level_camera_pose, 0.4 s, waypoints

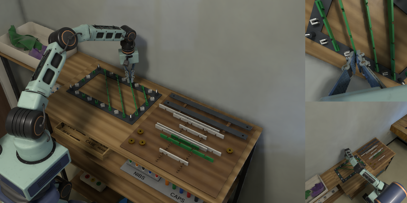R -124 1079 1364, 0 100 3, -98 0 -19, 4. Base. Camera 1147, 0 67 74, 100 0 0
R469770591500600503402500481004 B500500500

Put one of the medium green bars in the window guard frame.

R469772591500600502402500481000
